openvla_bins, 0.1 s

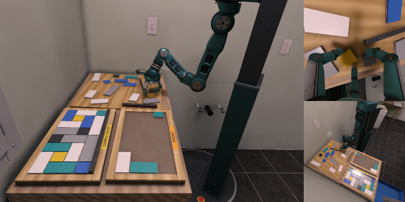R -15 -72 1188, -17 71 68, 57 -49 66, 67, tips 0 -42 153, 36 21 152, -36 21 152. Base. Camera 565, 6 -87 -49

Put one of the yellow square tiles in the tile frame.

128 132 130 128 128 128 117 128 128 128 128 128 128 128 128 128 128 128 128
